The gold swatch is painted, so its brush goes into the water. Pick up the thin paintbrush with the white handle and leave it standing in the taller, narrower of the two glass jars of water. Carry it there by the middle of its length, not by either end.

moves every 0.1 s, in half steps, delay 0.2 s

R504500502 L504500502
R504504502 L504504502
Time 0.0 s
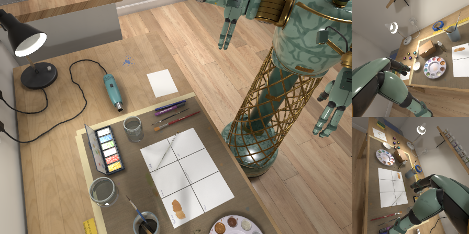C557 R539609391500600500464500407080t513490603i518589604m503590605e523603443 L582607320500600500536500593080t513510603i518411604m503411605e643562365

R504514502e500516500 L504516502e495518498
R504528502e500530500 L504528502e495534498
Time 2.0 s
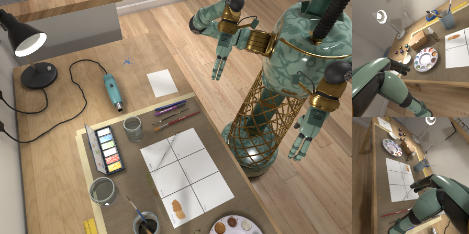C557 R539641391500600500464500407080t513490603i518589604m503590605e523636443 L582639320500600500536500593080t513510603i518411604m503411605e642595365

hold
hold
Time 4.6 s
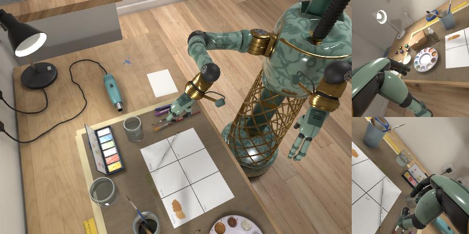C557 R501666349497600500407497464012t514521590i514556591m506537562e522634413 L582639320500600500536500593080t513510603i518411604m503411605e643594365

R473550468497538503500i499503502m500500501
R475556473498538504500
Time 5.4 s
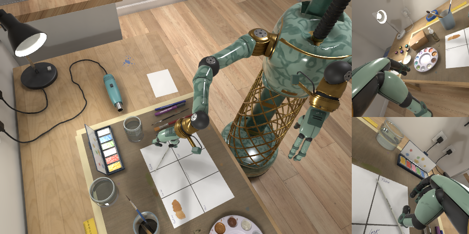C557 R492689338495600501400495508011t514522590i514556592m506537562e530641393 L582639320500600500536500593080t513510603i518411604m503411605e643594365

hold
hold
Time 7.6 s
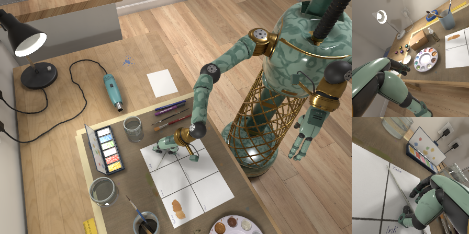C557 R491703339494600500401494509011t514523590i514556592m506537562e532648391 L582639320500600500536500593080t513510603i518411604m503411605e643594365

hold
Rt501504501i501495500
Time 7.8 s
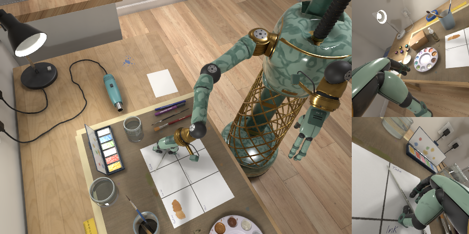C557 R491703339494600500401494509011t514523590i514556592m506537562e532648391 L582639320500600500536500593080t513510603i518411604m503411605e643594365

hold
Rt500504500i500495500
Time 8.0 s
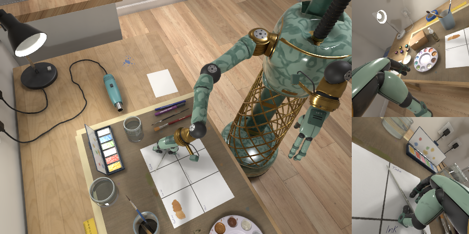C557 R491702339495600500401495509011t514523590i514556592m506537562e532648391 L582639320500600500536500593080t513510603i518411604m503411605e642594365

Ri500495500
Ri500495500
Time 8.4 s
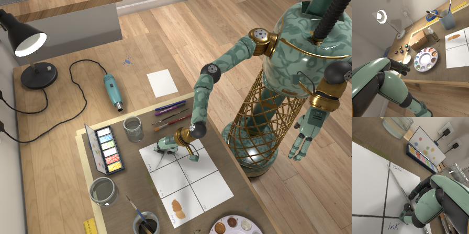C557 R491703339495600500401495509004t514527590i515550592m506537562e532648391 L582639320500600500536500593080t513510603i518411604m503411605e642594365

Rt500503500i501495499
Rt500504500i500495499
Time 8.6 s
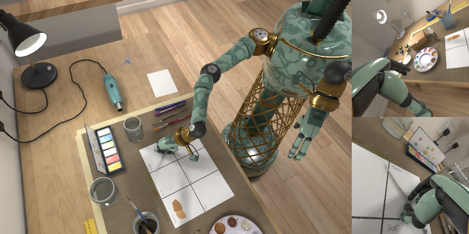C557 R491703339494600500401494509001t514528590i516547592m506537562e532648391 L582639320500600500536500593080t513510603i518411604m503411605e642594365

Rt500504500i500495499
Rt500499500i499500500
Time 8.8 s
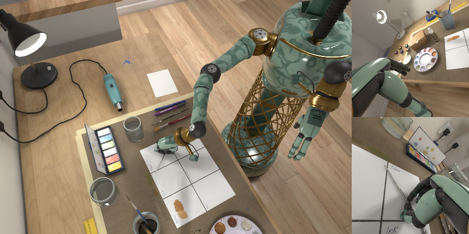C557 R491703339494600500401494509000t514529590i516544591m506537562e532648391 L582639320500600500536500593080t513510603i518411604m503411605e642594365

Rt501502499i501497499m500500499
Rt501504498i501496498m500500497
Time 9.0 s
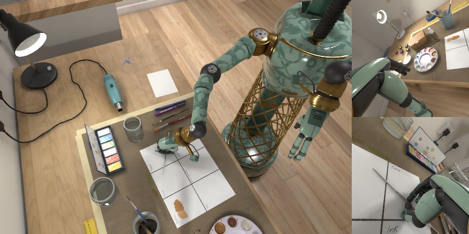C557 R491702339494600500401494509000t514530591i516544592m506537562e532648391 L582639320500600500536500593080t513510603i518411604m503411605e642594365

hold
R505498502m500500497
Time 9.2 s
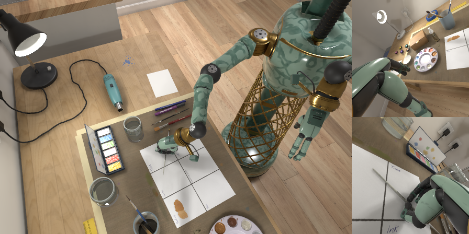C557 R491703339494600500401494509000t514530590i516543591m506537561e532648391 L582639320500600500536500593080t513510603i518411604m503411605e642594365

R505492502m500500497
R504484502
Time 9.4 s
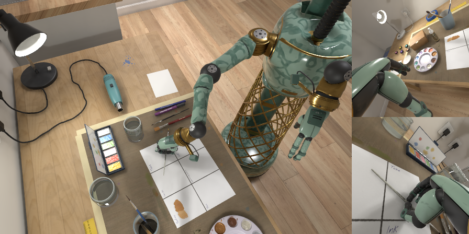C557 R491703339494600500401494509000t515530590i516543592m506537559e532648391 L582639320500600500536500593080t513510603i518411604m503411605e642594365

R503478503m500500497
R505472504
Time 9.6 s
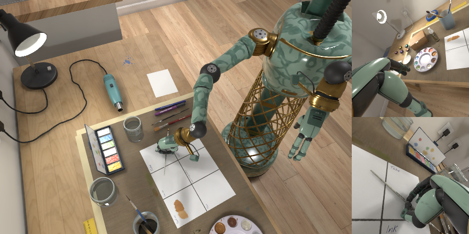C557 R491702339494600500401495509000t515530590i516543592m506537558e532648391 L582639320500600500536500593080t513510603i518411604m503411605e642594365

R505466504
R505464504m500501498
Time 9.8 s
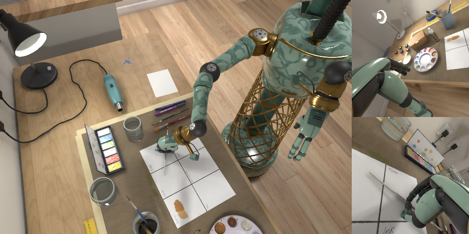C557 R491699339494600500401494509000t515530590i516543592m506537556e531647391 L582639320500600500536500593080t513510603i518411604m503411605e643594365

R505462504
R503466503e502496495
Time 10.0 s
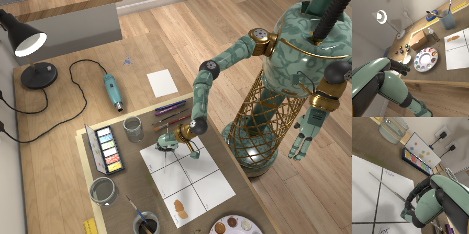C557 R491696339494600500401494509000t515530590i516543592m506537556e531645392 L582639320500600500536500593080t513510603i518411604m503411605e643594365

hold
R505496504
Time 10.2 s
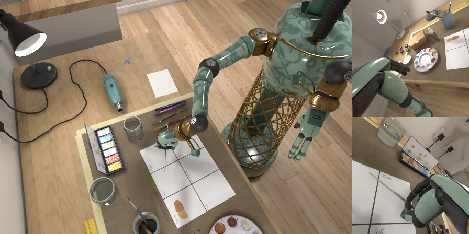C557 R491691339494600500401494509000t515530590i516543592m506538554e530643392 L582639320500600500536500593080t513510603i518411604m503411605e643594365

hold
hold
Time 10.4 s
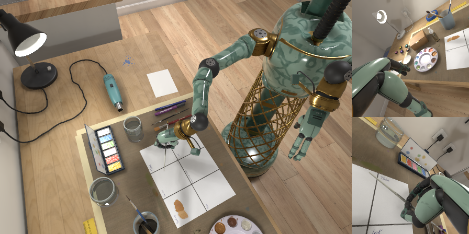C557 R491690339495600500401495509000t515530590i516543592m506538554e530643392 L582639320500600500536500593080t513510603i518411604m503411605e643594365

R500480504496500500500
R497460507488502501500
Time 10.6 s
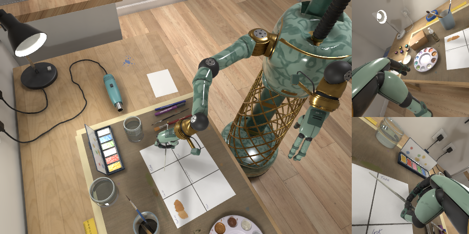C557 R491690339494600500401494509000t515530590i516543592m506538554e530643393 L582639320500600500536500593080t513510603i518411604m503411605e643594365

R492444512479502503500
R489434515474502504500
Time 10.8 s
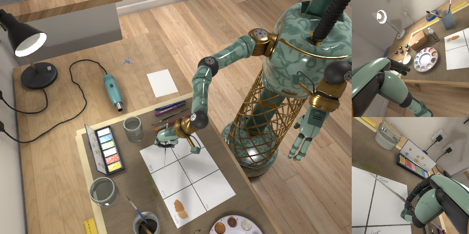C557 R491687339494600498401495509000t515530590i516543592m506538554e529642393 L582639320500600500536500593080t513510603i518411604m503411605e643594365

R486430516470504504500
R484432517467506505500
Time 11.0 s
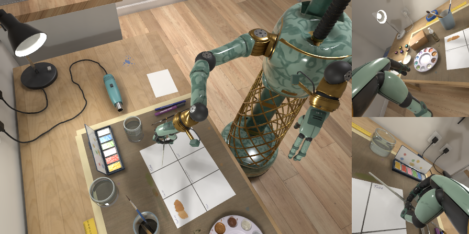C557 R490681340493599489401494511000t515530590i516543592m506538554e527640397 L582639320500600500536500593080t513510603i518411604m503411605e643594365

R481440518464504506500
R479446517464504506500
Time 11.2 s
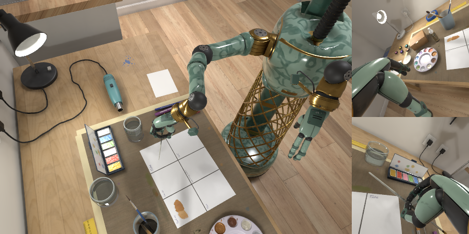C557 R487671341491596474401494514000t515530590i516543592m506538554e523637406 L582639320500600500536500593080t513510603i518411604m503411605e643594365

R479452517465504504500
R479456517465504504500
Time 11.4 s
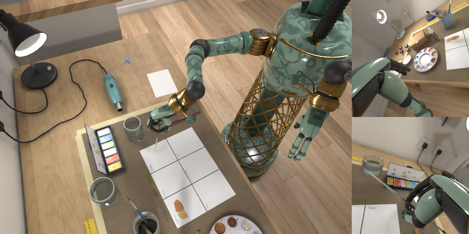C557 R485667342489593464401494515000t515530590i516543592m506538554e522636409 L582639320500600500536500593080t513510603i518411604m503411605e643594365

R478460519464504506500
R478464519464504506500
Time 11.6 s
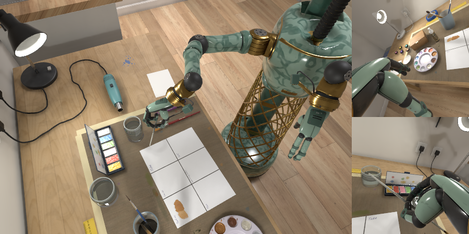C557 R482662344487587453402495518000t515530590i516543592m506538554e521636414 L582639320500600500536500593080t513510603i518411604m503411605e643594365

R478466519465506504500
R476470518467506505500
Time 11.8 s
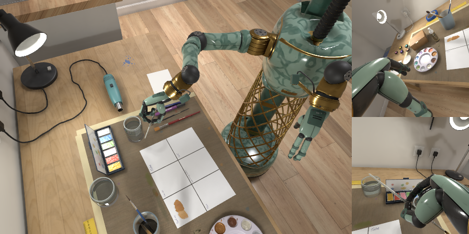C557 R479656346484578439402496520000t515530590i516543592m506538554e520637421 L582639320500600500536500593080t513510603i518411604m503411605e643594365

R476474518466504507500
R476476518464504506500
